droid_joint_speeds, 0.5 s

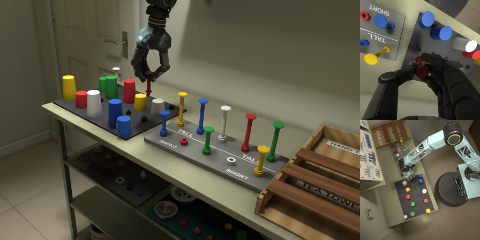R joints 37 38 30 103 -16 49 -116, 684 -133 193, -5 11 -99, -42 90 13, 10, tips 0 -14 175, 30 10 176, 0 19 178, -30 11 176. Torso joints 609. Camera -3 -940 540, 66 61 -44, 70 -71 6

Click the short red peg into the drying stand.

[0.25, 0.13, -0.04, -0.22, -0.04, 0.13, -0.31, 1.00, 0.000, -0.010, 0.003, 0.000, 0.005, 0.004, 0.000, 0.008, 0.003, 0.000, 0.004, 0.002, 0.000]
